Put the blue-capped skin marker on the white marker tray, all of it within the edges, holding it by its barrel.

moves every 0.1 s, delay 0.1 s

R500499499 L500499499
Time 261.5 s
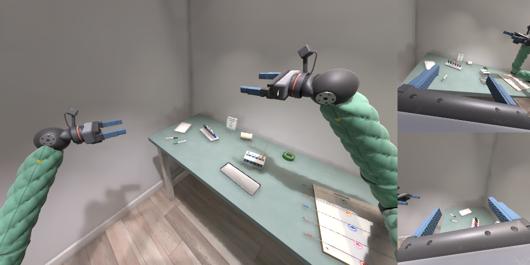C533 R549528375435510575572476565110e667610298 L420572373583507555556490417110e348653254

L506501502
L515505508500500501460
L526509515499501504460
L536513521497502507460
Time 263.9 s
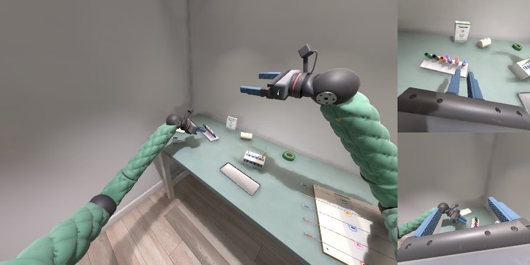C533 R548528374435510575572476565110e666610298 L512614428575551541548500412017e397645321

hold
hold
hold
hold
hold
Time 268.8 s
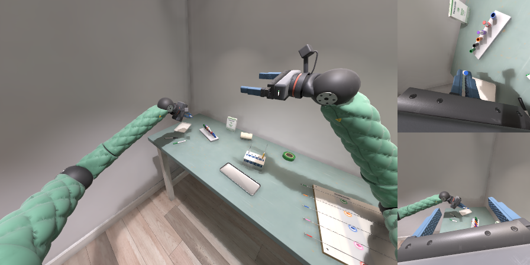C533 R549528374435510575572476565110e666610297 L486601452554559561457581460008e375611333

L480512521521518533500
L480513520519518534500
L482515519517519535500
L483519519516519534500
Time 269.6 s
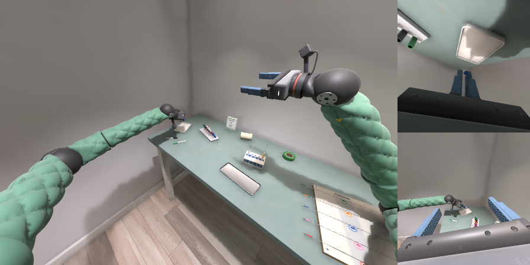C533 R549528374435510575572476565110e666610297 L471619471529565571406506533008e370593338

L498515500
hold
hold
hold
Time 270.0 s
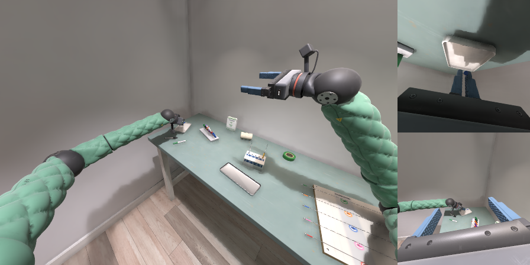C533 R549528374435510575572476565110e666610297 L469627472528564571407500537008e371596337

hold
hold
hold
L500498499
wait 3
L500502499
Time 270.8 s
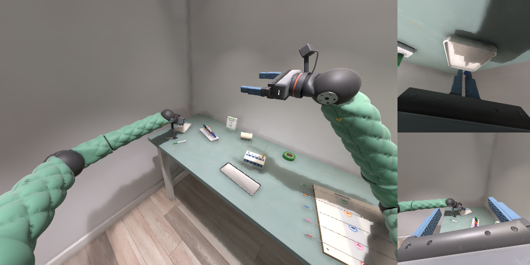C533 R549528374435510575572476565110e666610297 L469627472528564571407500537008e371596337

L501506499
L502509499500499500500
L502510499
L501510499
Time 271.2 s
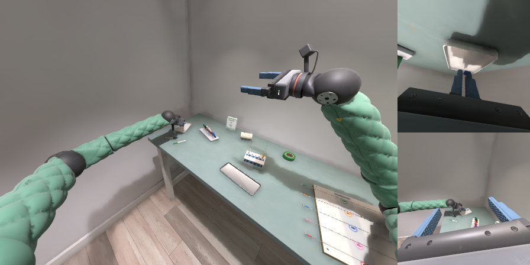C533 R549528374435510575572476565110e666610297 L470630472527565571407500536008e372598337

L499508499
L498506499
L498505499
L499503499
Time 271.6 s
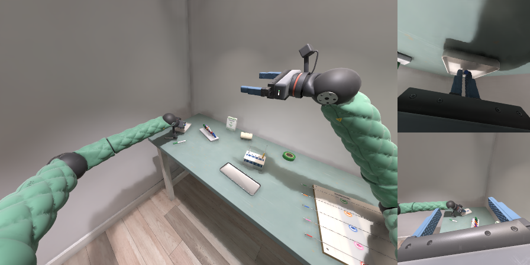C533 R549528374435510575572476565110e666610297 L470634472527564572407500536008e372599337

hold
L500500499
hold
hold
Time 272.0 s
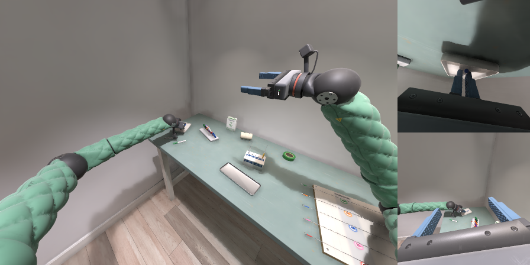C533 R549528374435510575572476565110e666610297 L470635472527564572407500536008e372600337

L499499499
L499499499500500500516
hold
hold
hold
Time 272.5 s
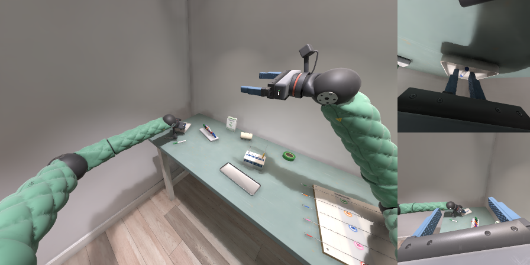C533 R549528374435510575572476565110e666610297 L470635472527564572407500536024e372600337

hold
L499497499
L499496499
L498489497
L498480494
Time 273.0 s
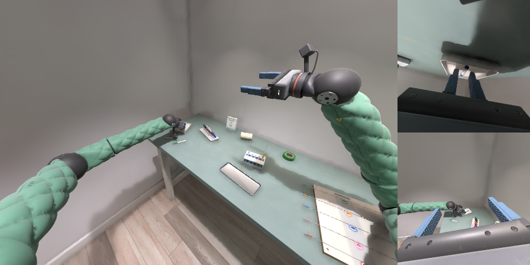C533 R549528374435510575572476565110e666610297 L470634472527564572407500536024e372599337

L496470488
L494462482500500500540
L491460479500500500540
L491461478500500500540
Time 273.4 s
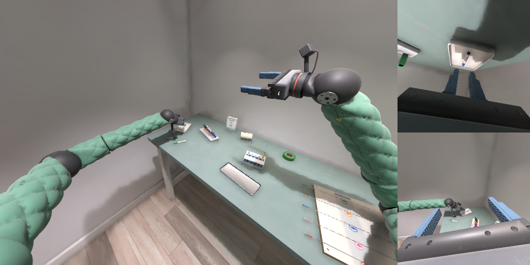C533 R549528374435510575572476565110e666609297 L469623468527564572406500535024e368595336

L493471481500500500532
L495480486
L497489493
hold
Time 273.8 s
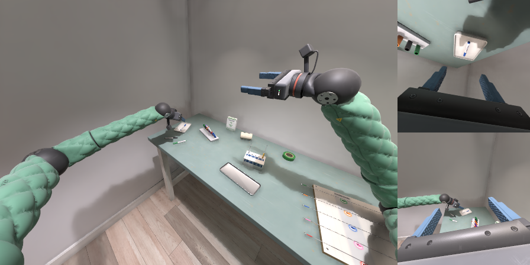C533 R549528374435510575572476565110e666610297 L466611460527564572406499535077e361590333

hold
hold
hold
hold
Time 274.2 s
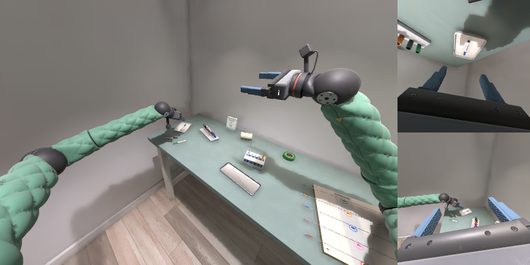C533 R549528374435510575572476565110e666610297 L466610460527564572406499535077e361589333

hold
hold
hold
L499498499
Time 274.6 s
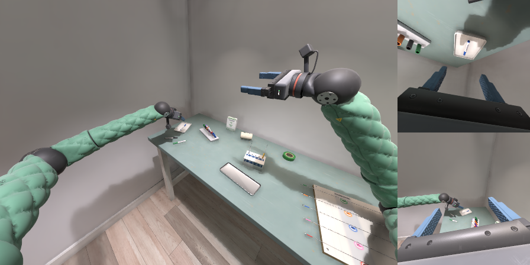C533 R549528374435510575572476565110e666610297 L466610460527564572406499535077e361589333

done
